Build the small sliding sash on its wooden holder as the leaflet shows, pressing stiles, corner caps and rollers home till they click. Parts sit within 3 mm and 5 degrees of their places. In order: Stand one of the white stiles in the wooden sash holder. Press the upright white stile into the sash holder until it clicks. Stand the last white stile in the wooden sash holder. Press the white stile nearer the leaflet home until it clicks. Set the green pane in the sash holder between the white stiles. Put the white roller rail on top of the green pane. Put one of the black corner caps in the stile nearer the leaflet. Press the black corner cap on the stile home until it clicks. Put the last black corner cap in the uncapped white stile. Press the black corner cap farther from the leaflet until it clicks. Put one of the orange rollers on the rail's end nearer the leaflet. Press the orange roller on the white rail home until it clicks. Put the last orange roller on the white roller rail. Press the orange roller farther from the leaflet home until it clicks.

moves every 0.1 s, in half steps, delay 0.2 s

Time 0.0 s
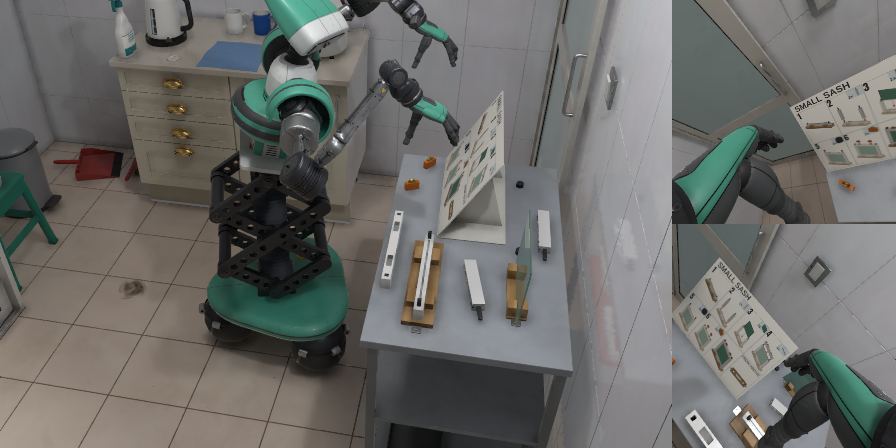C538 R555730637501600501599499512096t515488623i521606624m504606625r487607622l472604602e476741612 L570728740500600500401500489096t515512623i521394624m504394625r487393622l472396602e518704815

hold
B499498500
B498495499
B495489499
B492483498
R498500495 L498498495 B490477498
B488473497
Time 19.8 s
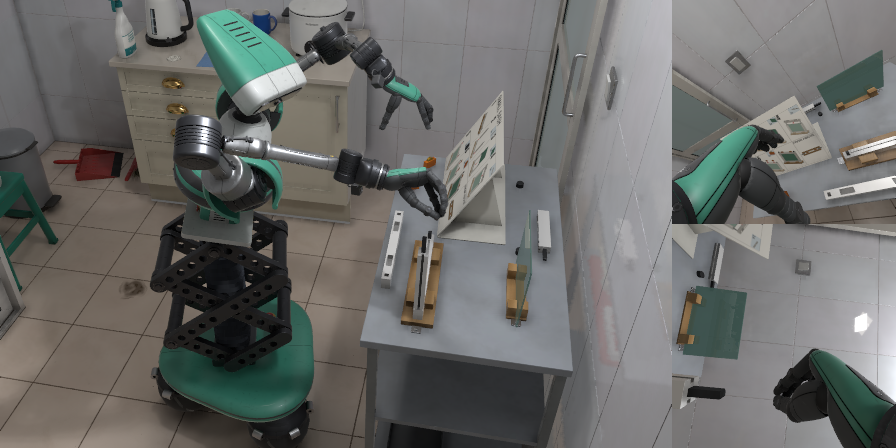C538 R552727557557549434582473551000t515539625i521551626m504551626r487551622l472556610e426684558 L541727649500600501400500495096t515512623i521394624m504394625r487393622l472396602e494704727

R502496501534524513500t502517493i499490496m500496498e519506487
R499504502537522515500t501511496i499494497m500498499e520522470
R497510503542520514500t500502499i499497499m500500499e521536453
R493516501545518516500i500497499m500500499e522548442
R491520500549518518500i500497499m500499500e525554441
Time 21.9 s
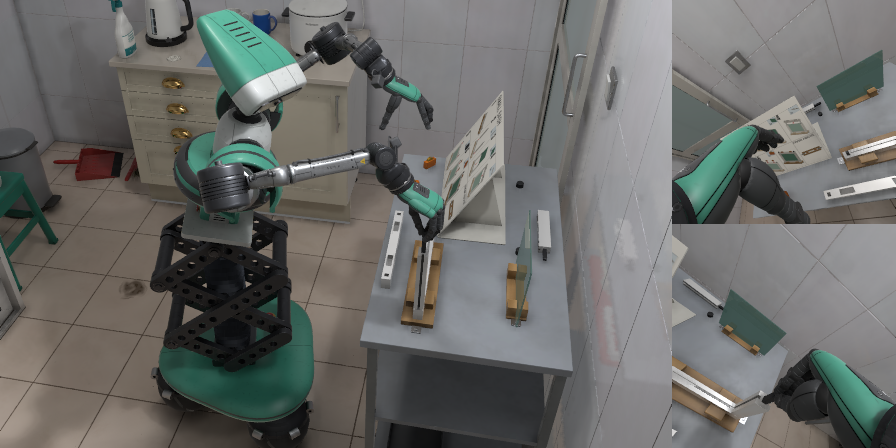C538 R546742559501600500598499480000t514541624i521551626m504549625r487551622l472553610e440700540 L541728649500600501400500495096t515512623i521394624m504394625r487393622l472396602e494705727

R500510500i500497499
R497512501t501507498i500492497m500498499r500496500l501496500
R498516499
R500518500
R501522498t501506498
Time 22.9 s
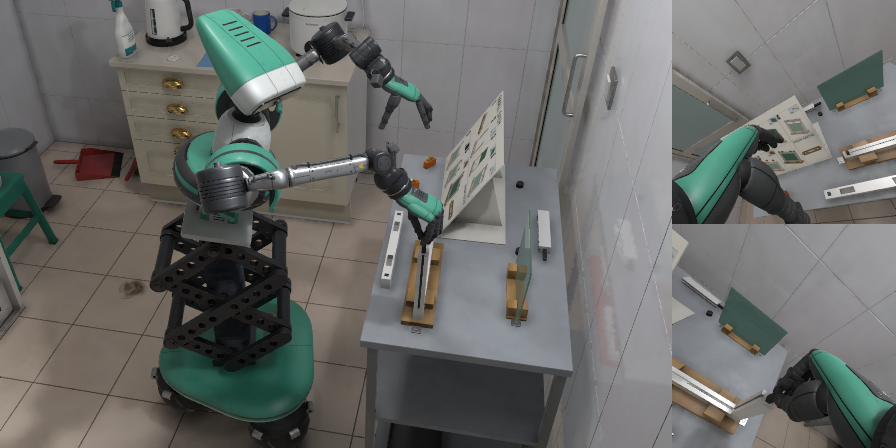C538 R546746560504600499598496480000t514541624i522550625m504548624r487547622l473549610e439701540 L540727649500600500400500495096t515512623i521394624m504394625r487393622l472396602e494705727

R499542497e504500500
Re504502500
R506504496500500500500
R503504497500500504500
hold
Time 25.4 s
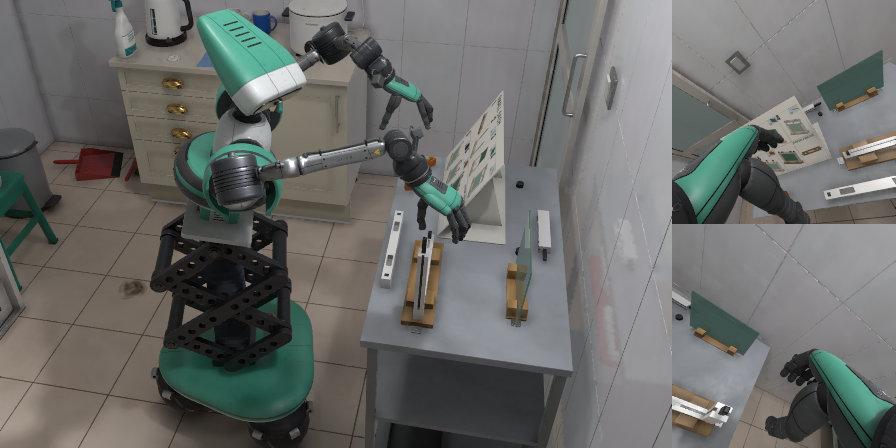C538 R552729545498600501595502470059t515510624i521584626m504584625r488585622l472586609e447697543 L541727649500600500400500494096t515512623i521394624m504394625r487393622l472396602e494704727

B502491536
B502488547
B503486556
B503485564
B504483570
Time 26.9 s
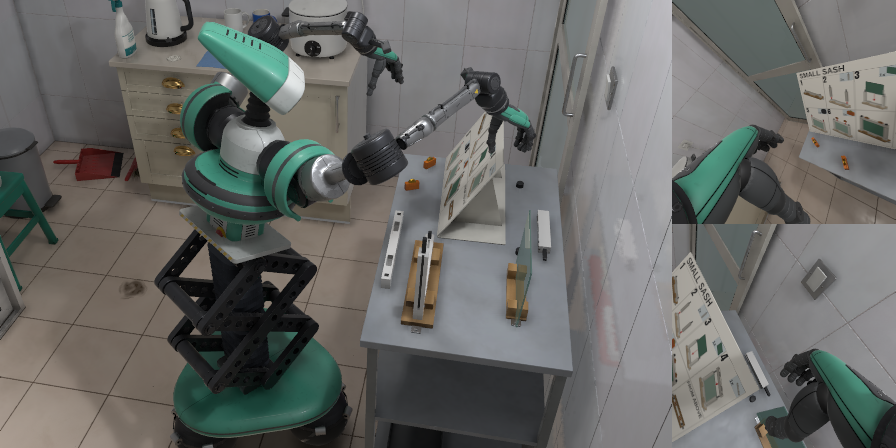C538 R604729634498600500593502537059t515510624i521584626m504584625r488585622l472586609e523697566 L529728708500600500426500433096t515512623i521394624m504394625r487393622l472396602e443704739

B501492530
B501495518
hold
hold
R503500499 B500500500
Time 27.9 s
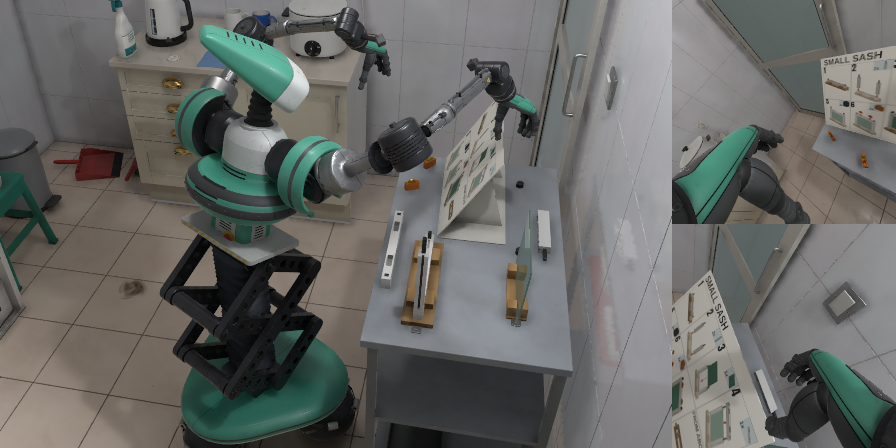C538 R614734646497600498592503539059t515510624i521584626m504584625r488585622l472586609e535697577 L524728715500600500433500426096t515512623i521394624m504394625r487393622l472396602e436704737

R574572468495520502500
R563584467498524504500
R556592468500526504500e529522528
R548596471502528505500e529524528
R542596475504528506500e530530527
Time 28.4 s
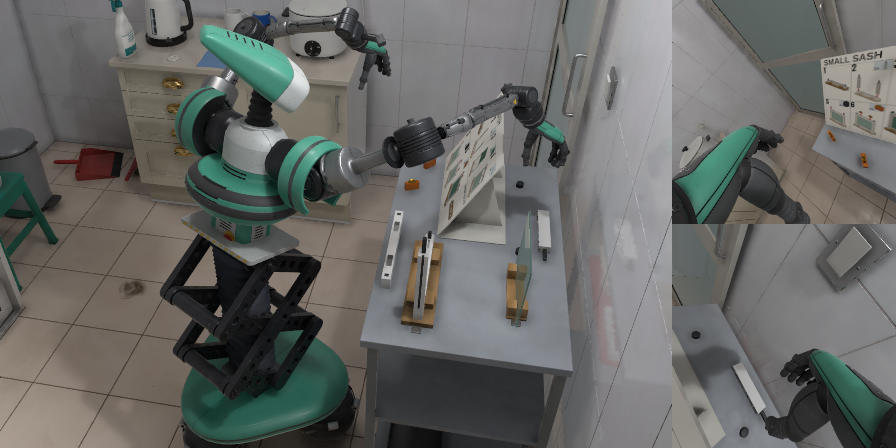C538 R632751640494600495597507522059t515510624i521584626m504584625r488585622l472586609e542701585 L524728715500600500433500426096t515512623i521394624m504394625r487393622l472396602e436704737

R536600474506528507500e531536525
R530602476504526506500e528538526
R525602478504524506500e528540526
R521596483502520505500
R512580488501516503500
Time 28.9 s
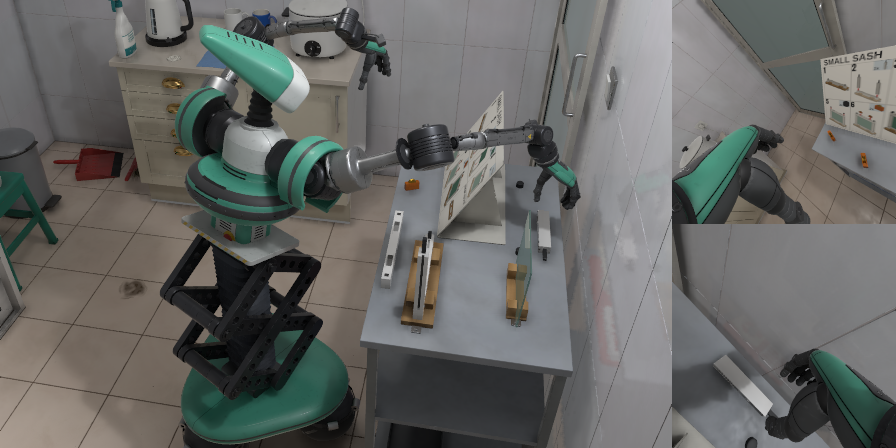C538 R642780633485599501599515496059t515510624i521584626m504584625r488585622l472586609e552712594 L524728715499600500433500426096t515512623i521394624m504394625r487393622l472396602e436704737

R505562494502512501500
R502534496
R501512498500502500500
hold
hold
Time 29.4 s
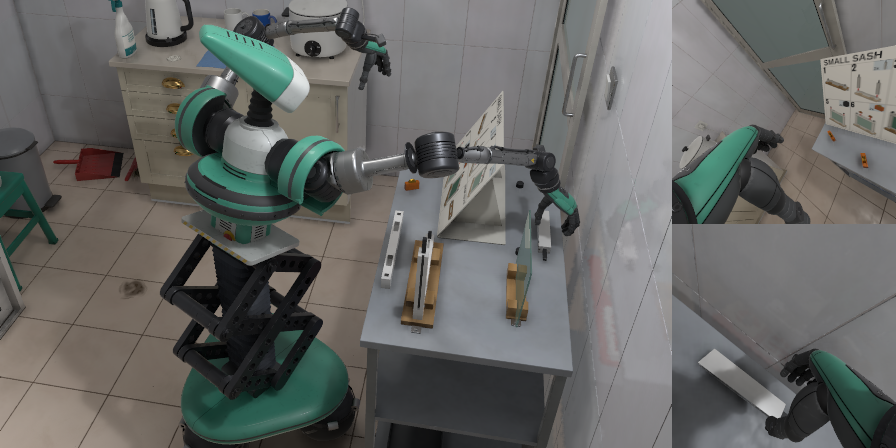C538 R644794631484599503598517487059t515510624i521584626m504584625r488585622l472586609e555718597 L524728715499600500433500426096t515512623i521394624m504394625r487393622l472396602e436704737

hold
hold
R496512500t500506500i500495500m500495500r500495500l501495500
R494528499
R492540499i500495500m500495500r500495500l500496500
R491544500t500504500i500495500m500495500r500495500l500496500
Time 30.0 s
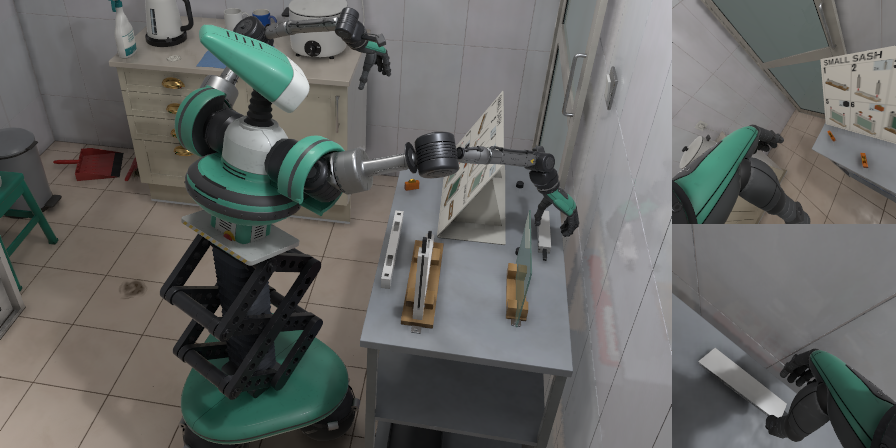C538 R644797631484599503598517487052t515514624i521580626m504580625r488581622l473582609e555718597 L524728715500600500433500426096t515512623i521394624m504394625r487393622l472396602e436704737

R491542500t500504500i500495500m500495500r500495500l500496500
R493534501t500504500i500495500m500495500r500495500l500496500
R496522500t500504500i500494500m500495500r500495500l500496500
R496514500t500504500i500494500m500495500r500495500l500496500
Rt500504500i500494500m500495500r500495500l500496500
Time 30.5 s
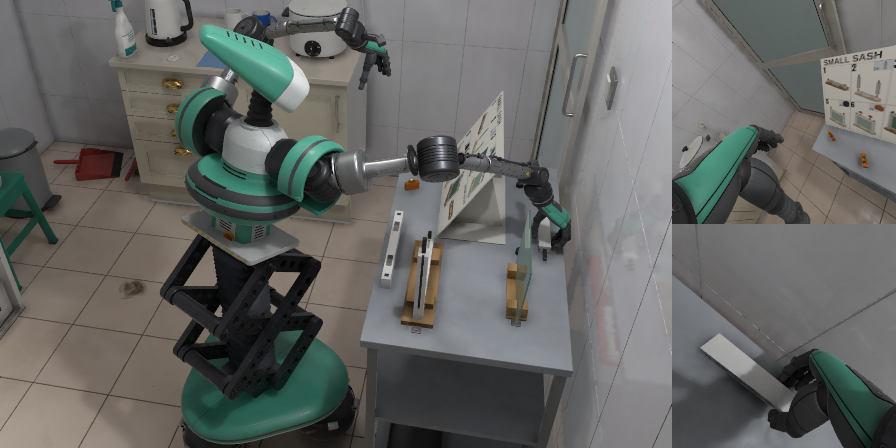C538 R642807631484599503598517487038t515519624i521572626m504572625r488573622l473576609e556721598 L524728715499600500433500426096t515512623i521394624m504394625r487393622l472396602e436704737

Rt500504500i500499500m500495500r500495500l500496500
Rt500501500m500495500r500495500l500495500
Rt500500499m500495500r500495500l500495500
Rt500506499i500496499m500499499r500495500l500493500
Rt501517496i500491498m500498498
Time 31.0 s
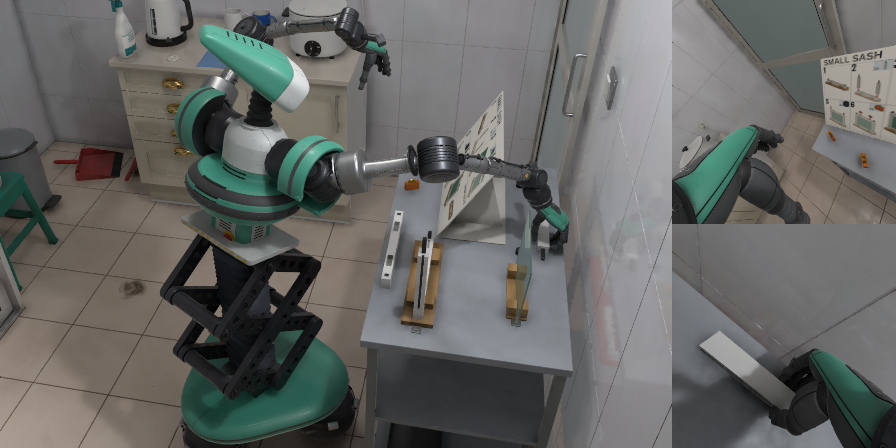C538 R642808631484599503598517487032t515521625i521569626m504566626r488565622l472568609e556721598 L524728715499600500433500426096t515512623i521394624m504394625r487393622l472396602e436704737

Rt502525494i499487497m500496498
Rt502525493i499487497m500494498r500495498
Rm500493498
Ri500486496
R500496500
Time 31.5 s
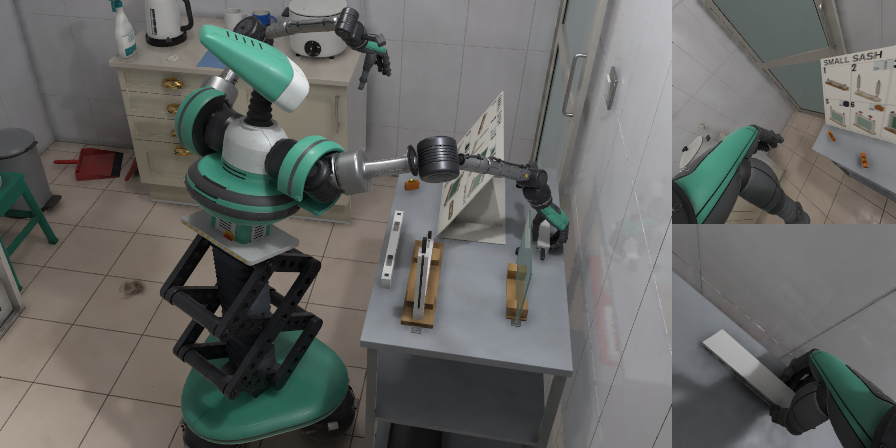C538 R642807631484599503598517487027t516525624i520567626m504566625r487564622l472563609e556721598 L524728715499600500433500426096t515512623i521394624m504394625r487393622l472396602e436704737

R503480499t501524493r501496499
R506458501
R510428507495494496500e490470502
R512406512493488490500e488460503
R510394516490484489500
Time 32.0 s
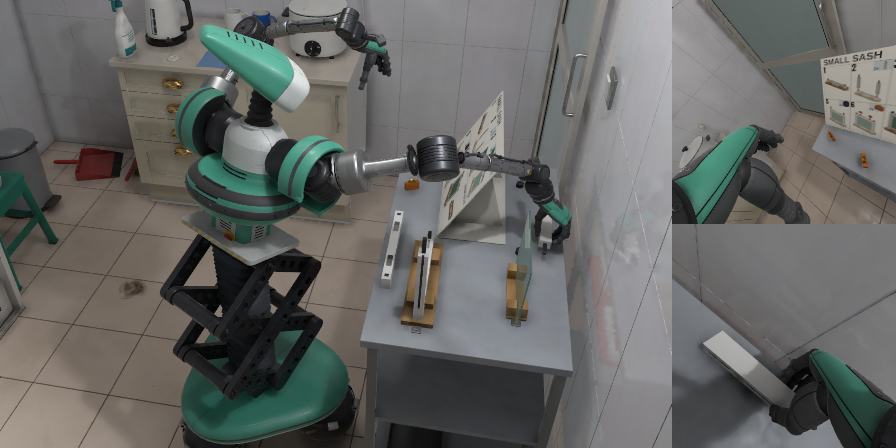C538 R643799632485599502598515488027t516525624i521567626m504565625r488563622l472563609e555718598 L524728715499600500433500426096t515512623i521394624m504394625r487393622l472396602e436704737

R506394516488482488500
R500394520486480487500
R493398521486478487500
R487400523486476483500
R483404528486476478500e465448491
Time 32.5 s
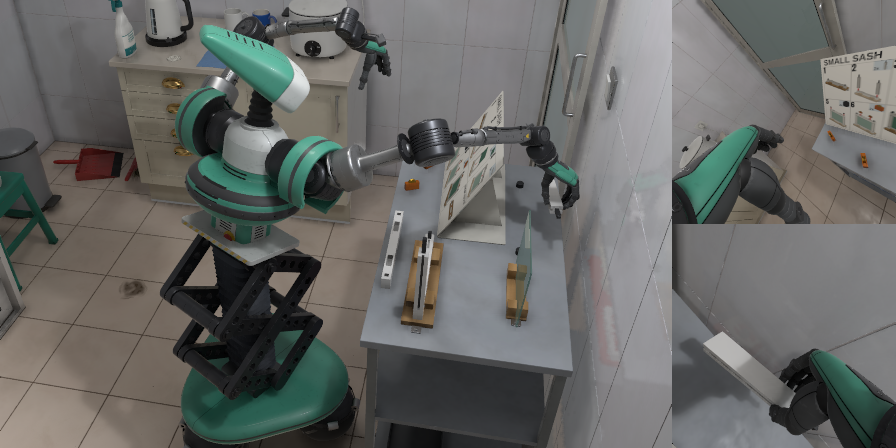C538 R645772636497599489600503504027t516525624i521567626m504565625r488563622l472563609e550707597 L524728715499600500433500426096t515512623i521394624m504394625r487393622l472396602e436704737

R480408530487474475500e466456483
R477412531487472475500t499524493e468468473
R478418534487472475500e475482467
R481420533489476475500e482490472
R486432527493482481500
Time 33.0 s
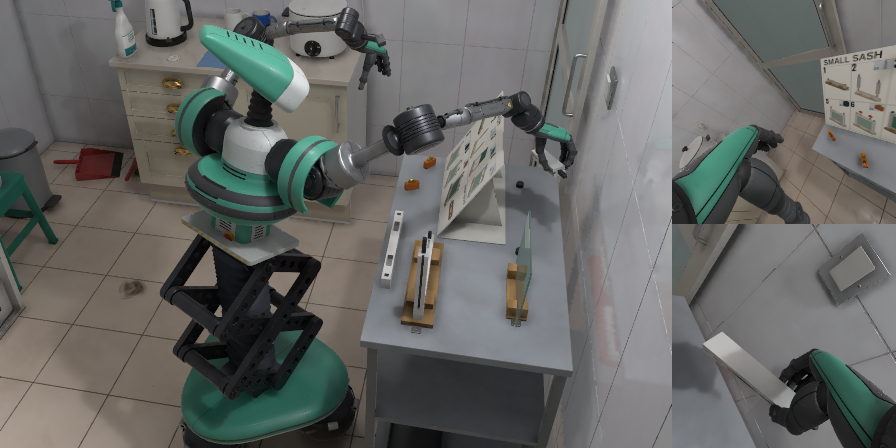C538 R640747643524595479594482529027t515524624i521567625m504565625r488563622l472563609e541697591 L524728715499600500433500426096t515512623i521394624m504394625r487393622l472396602e436704737

R492446518494488489500
R498466510496494494500
hold
hold
R500500500
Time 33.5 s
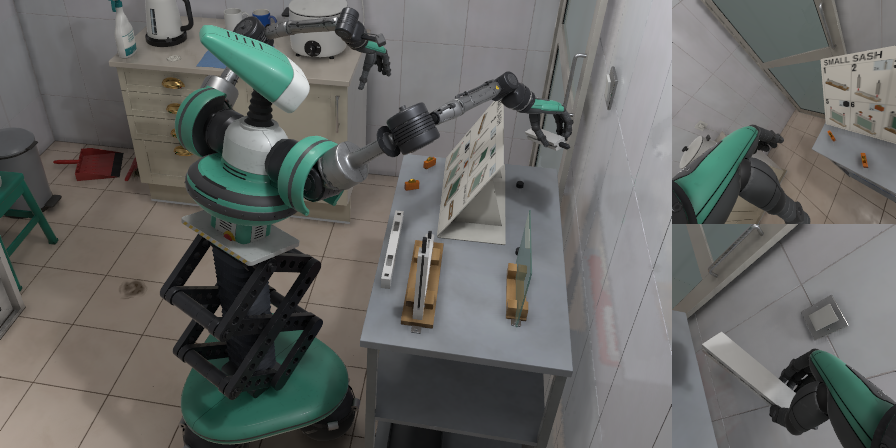C538 R639736647536591478589474539027t515524624i521566625m504565625r488563622l472563609e539695589 L524728716500600500433500426096t515512623i521394624m504394625r487393622l472396602e436705737

hold
B498501494
B495504484
B492507472
B489509461
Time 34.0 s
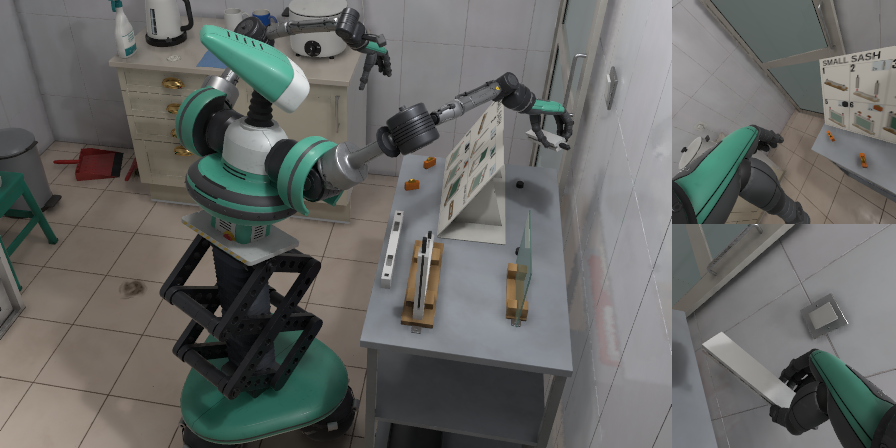C538 R638736643535591477590475537027t515524624i521566625m504565625r488563622l472563609e537695587 L525728714499600500432500427096t515512623i521394624m504394625r487393622l472396602e437705737

B486512450
B483514441
B482516434
B480517428
B479519423
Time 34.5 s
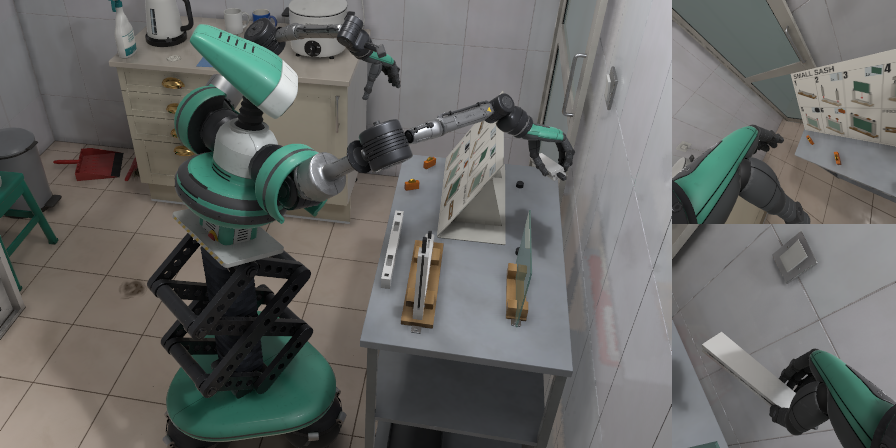C538 R626736603530591471595475519027t515524624i521566625m504565625r488563622l472563609e517695567 L529728693499600500419500441096t515512623i521394624m504394625r487393622l472396602e447705733

B478520421
B479520421
B479519422
B479518425
B480517429
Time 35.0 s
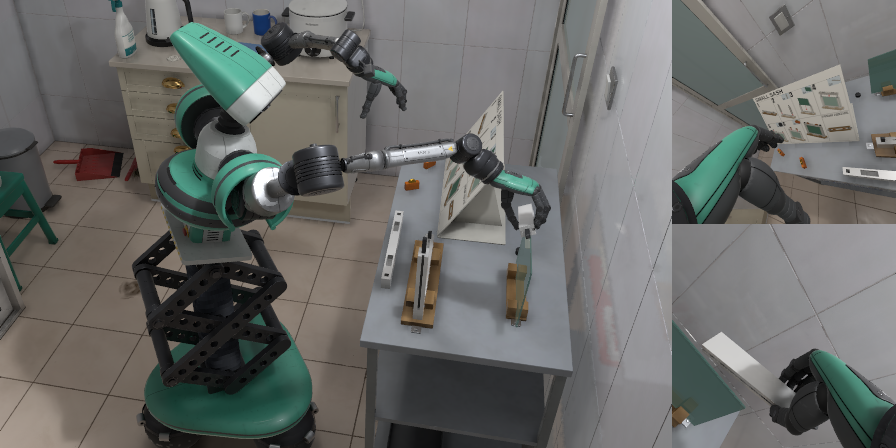C538 R598736553522591464596474494027t515524624i521566625m504565625r488563622l472563609e487695548 L527727666500600501407500464096t515512623i521394624m504394625r487393622l472396602e458705727

B483515436
B485513444
B487511454
B490509464
B493506476
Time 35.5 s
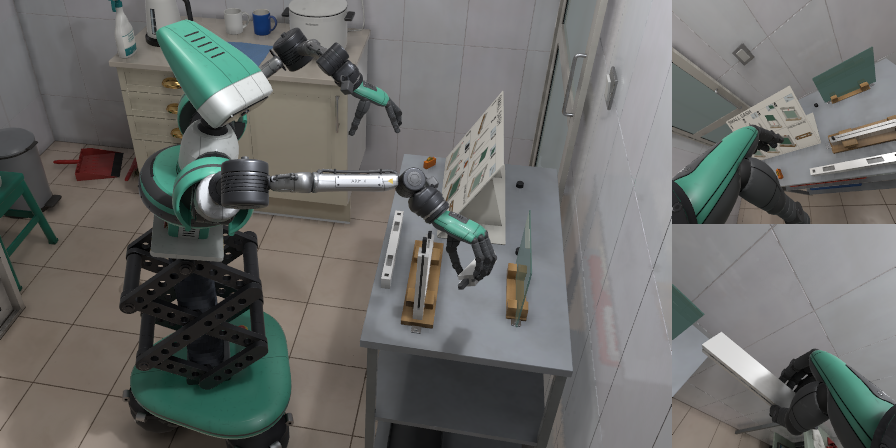C538 R562736515513591460592474471027t515524624i521566625m504565625r488563622l472563609e452695536 L520727641500600501401500488096t515512623i521394624m504394625r487393622l472396602e468704716

B496503487
hold
hold
Rt499524493m501495499
hold
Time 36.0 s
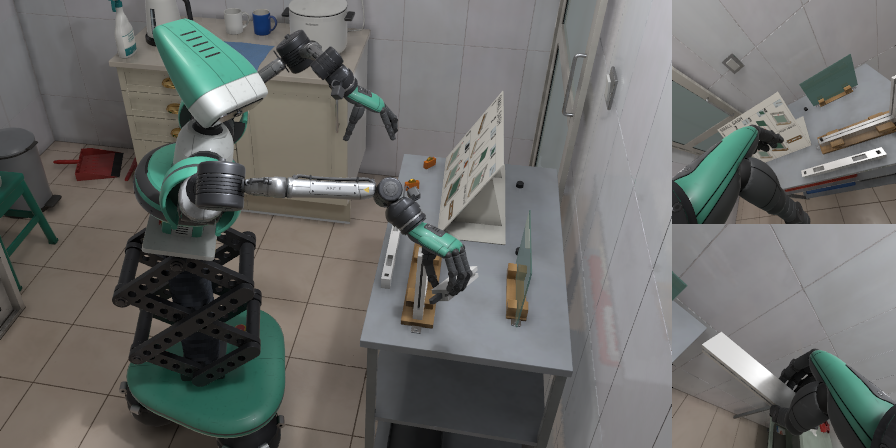C538 R552736507510591459590475466027t515524624i521566625m504565625r488563622l472563609e440695535 L517728636500600501400500494096t515512623i521394624m504394625r487393622l472396602e470705713

hold
R498500523492492499500e492502494
R502504549484484497500e486504492
R505500572476478494500e487494501
R507498587472474494500e491496500
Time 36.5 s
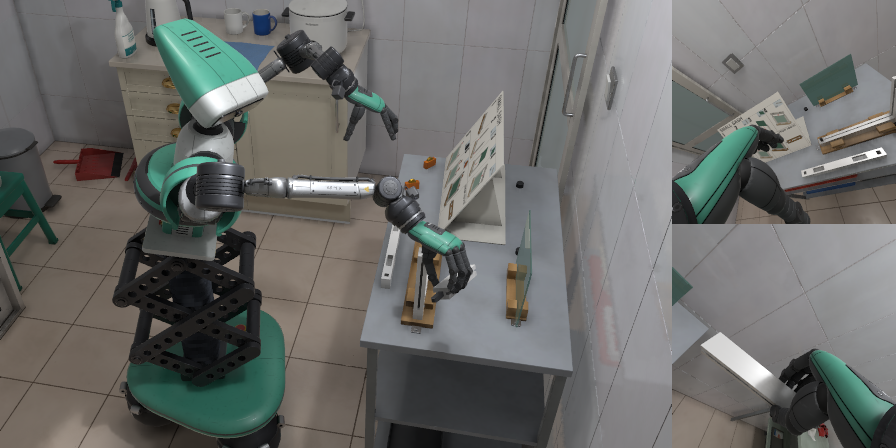C538 R552736512513588455592472472027t515525624i521566625m504566626r488564622l472563609e438695534 L517728636500600501400500494096t515512623i521394624m504394625r487393622l472396602e470705713

R510494594470472493500e498500499
R513498593468472492500e507498503
R514502594468472492500e514504502
R516502595468472492500e520504505
R515508592468472492500e526508505
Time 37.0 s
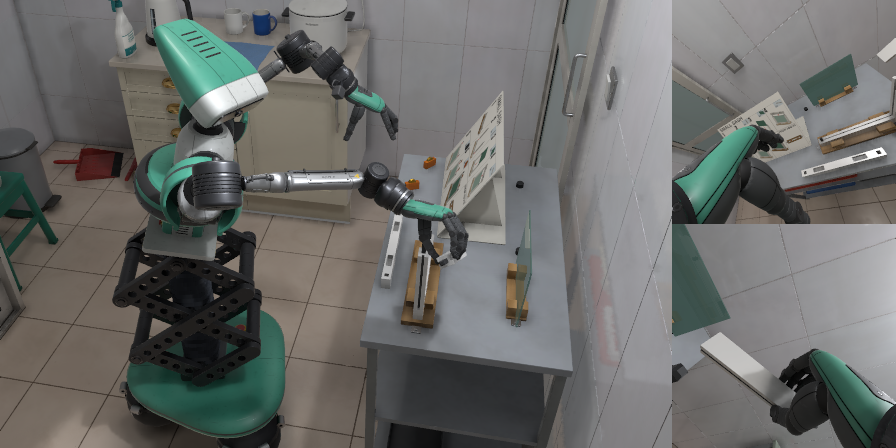C538 R555735535532571437592462504027t515525624i521566625m504566626r488564622l472563609e439695535 L517727636500600501400500494096t515512623i521394624m504394625r487393622l472396602e470704713

R517508593468472492500e530508507
R514514594470472493500e535516505
R513516593470472493500e536514508
R511518593470470493500e539518507
R511520593470470493500e539520507
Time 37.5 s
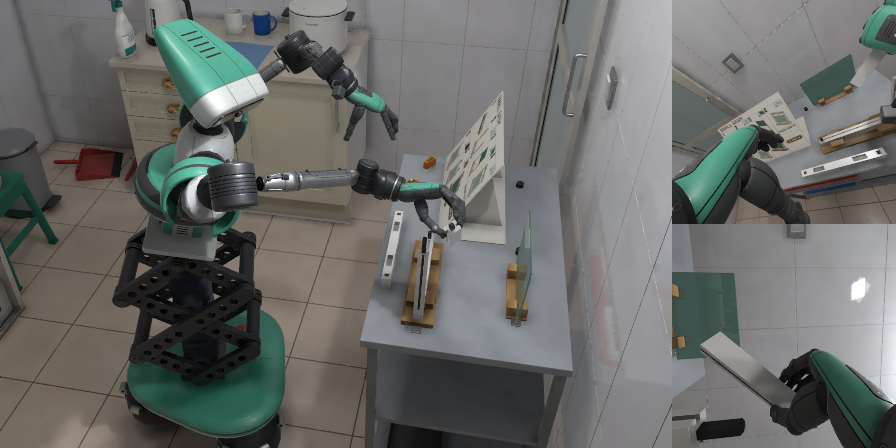C538 R560737560553548430584462538027t515525624i521566625m504566626r488564622l472563609e447697537 L517728636500600501400500494096t515512623i521394624m504394625r487393622l472396602e470705713

R507524591469470495500e541528506
R505526592469470495500e540530505
R503526591469468495500e538528508
R500530592471468496500e538530508
R498530591471468496500e538534508
